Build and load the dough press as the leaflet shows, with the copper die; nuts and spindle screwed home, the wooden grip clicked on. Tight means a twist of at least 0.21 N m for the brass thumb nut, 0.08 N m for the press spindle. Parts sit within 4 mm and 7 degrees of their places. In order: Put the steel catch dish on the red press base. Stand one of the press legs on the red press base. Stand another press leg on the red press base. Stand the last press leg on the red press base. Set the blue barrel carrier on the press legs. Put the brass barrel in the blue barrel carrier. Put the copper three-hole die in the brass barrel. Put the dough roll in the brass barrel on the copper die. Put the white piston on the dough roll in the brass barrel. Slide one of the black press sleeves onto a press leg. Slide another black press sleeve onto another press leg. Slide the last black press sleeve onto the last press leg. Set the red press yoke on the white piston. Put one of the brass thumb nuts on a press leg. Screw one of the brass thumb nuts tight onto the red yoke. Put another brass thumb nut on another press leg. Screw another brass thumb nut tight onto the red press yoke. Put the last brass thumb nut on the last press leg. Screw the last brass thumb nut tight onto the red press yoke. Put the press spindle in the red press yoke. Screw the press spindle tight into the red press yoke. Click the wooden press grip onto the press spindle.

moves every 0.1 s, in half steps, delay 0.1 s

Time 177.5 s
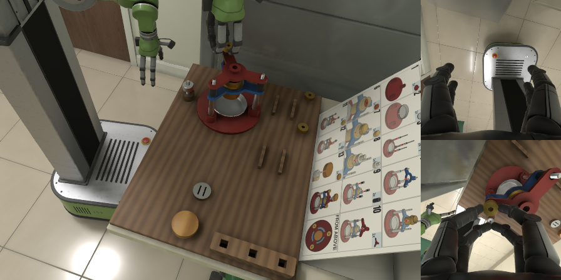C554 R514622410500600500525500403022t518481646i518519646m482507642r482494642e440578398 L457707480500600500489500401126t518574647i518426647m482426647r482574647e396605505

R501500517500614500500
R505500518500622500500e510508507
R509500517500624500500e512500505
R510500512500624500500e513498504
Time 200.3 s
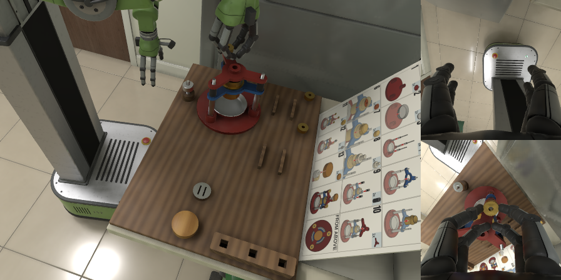C554 R520623407500600500591500541023t519481647i518520647m482509643r482492643e447582398 L457707480500600500489500401126t518574647i518426647m482426647r482574647e396604505

R479500502500626500500e485506502
R482500505500618500500r500501499e487512502
R487498505500576500500i500488496m500500499
R493498502500530500500t500508497m500501500r500499500
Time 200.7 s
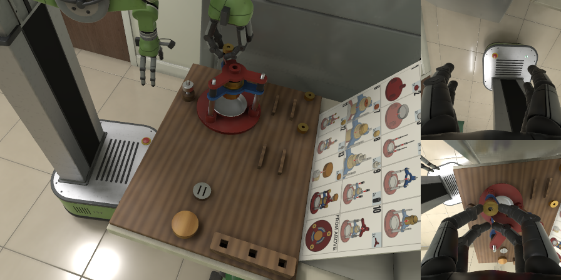C554 R517623407500600500590500456023t518481647i518519647m482508643r482492643e444584398 L457707480500600500489500401126t518574647i518426647m482426647r482574647e396604505

Rr500498501
Rt500509497r500499501
Rt500507498i500490497m500499500r500501500
R500498500500492500500t500502499i500497499m500499500r500501499
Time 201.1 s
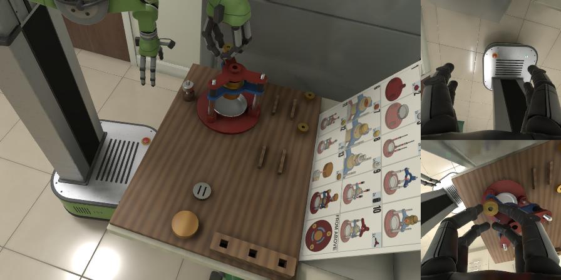C554 R516623407500600500583500444023t518481647i518520647m482509643r482491644e443584398 L457707480500600500489500401126t518574647i518426647m482426647r482574647e396605505

R501500499500484500500t500499500i500501500m500501500r500500499
R503500497500466500500t500499500i500501500m500502500r500498500
R506498497500446500500t500498500i500502500m500503500r500497500
R511498497500416500500t500498500i500502500m500503500r500497500
